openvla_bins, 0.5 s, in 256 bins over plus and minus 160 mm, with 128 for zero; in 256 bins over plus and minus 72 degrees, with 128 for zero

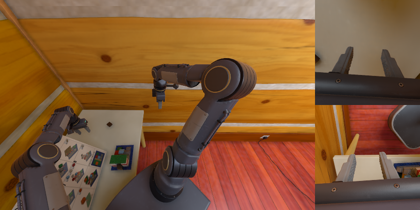R 14 -6 674, 0 68 73, 7 73 -68, 43. L -540 197 775, 1 68 73, -96 21 -19, 52. Base. Camera 1524, 0 -68 -73

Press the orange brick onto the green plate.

128 128 128 128 128 128 100 54 192 92 128 122 122 121 128 128 128
